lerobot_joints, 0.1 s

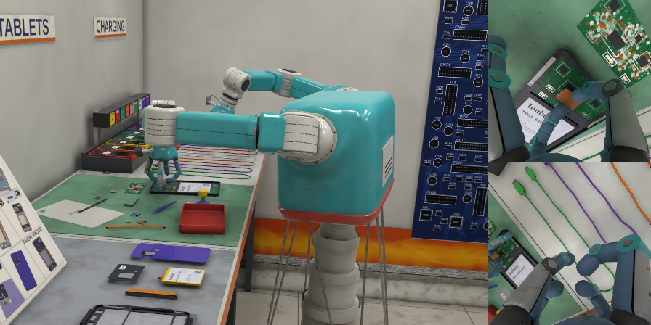R joints 88 58 -64 118 81 -84 -121, 468 -150 915, 33 12 -94, -88 -33 -35, 6, tips 0 0 123, 19 0 91, 0 19 91, -19 0 91. L joints 90 34 -76 81 -89 87 87, 515 85 823, -1 0 -100, 93 38 -1, 13, tips 0 13 112, 89 0 114, 0 -13 111, -89 0 114. Torso joints 320. Base. Camera -283 1464 1303, 35 -90 -25, -93 -38 4
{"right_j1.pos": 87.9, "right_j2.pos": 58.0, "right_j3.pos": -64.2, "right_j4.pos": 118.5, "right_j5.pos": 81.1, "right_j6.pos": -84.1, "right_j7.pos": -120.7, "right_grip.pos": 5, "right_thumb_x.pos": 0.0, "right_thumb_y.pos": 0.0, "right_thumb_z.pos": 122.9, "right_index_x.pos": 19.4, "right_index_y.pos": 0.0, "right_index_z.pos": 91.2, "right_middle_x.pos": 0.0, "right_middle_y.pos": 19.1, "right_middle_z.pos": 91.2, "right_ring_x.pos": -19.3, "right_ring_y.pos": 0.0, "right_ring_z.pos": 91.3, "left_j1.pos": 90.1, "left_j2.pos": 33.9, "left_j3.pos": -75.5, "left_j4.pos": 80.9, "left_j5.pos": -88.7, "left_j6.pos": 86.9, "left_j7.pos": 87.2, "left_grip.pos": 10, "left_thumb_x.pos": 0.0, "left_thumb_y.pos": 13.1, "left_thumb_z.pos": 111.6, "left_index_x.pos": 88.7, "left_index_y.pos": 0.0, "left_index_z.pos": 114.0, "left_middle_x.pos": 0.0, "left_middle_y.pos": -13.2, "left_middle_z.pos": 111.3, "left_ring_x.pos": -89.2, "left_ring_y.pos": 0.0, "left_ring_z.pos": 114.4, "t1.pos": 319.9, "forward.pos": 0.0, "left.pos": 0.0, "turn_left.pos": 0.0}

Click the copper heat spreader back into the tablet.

{"right_j1.pos": 87.9, "right_j2.pos": 58.0, "right_j3.pos": -64.2, "right_j4.pos": 118.4, "right_j5.pos": 81.1, "right_j6.pos": -84.1, "right_j7.pos": -120.7, "right_grip.pos": 5, "right_thumb_x.pos": 0.0, "right_thumb_y.pos": 0.0, "right_thumb_z.pos": 122.9, "right_index_x.pos": 19.0, "right_index_y.pos": 0.0, "right_index_z.pos": 91.7, "right_middle_x.pos": 0.0, "right_middle_y.pos": 19.7, "right_middle_z.pos": 91.5, "right_ring_x.pos": -19.0, "right_ring_y.pos": 0.0, "right_ring_z.pos": 91.8, "left_j1.pos": 89.3, "left_j2.pos": 33.3, "left_j3.pos": -76.0, "left_j4.pos": 80.1, "left_j5.pos": -89.3, "left_j6.pos": 86.1, "left_j7.pos": 86.7, "left_grip.pos": 0, "left_thumb_x.pos": 0.0, "left_thumb_y.pos": 10.7, "left_thumb_z.pos": 110.2, "left_index_x.pos": 88.8, "left_index_y.pos": 0.0, "left_index_z.pos": 113.9, "left_middle_x.pos": 0.0, "left_middle_y.pos": -9.4, "left_middle_z.pos": 109.3, "left_ring_x.pos": -91.9, "left_ring_y.pos": 0.0, "left_ring_z.pos": 112.2, "t1.pos": 319.9, "forward.pos": 0.0, "left.pos": 0.0, "turn_left.pos": 0.0}
